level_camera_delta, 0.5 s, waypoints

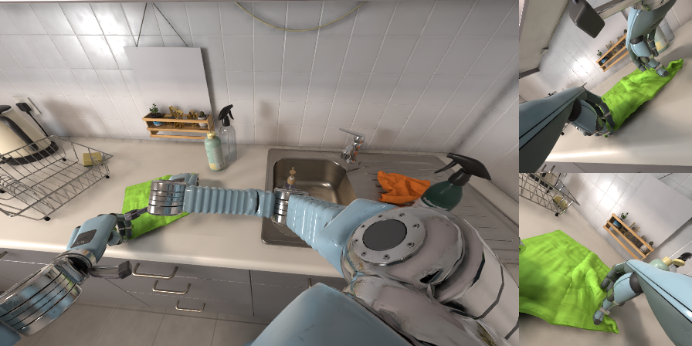R -257 457 396, 0 100 2, -30 -2 95, 61, tips 16 50 128, 25 128 127, 7 128 127, -11 129 122, -28 131 106. L -388 459 261, -8 98 19, 37 21 -90, 0, tips 16 -79 126, 25 -88 127, 7 -90 127, -11 -90 122, -28 -93 106. Camera 480, 0 65 76, 100 0 0

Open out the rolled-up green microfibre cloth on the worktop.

R499505501500500500501t500500500i500500500m500500500r500500500l500499501 L500500500t501488495i497508497m499505498r500500500l500500500
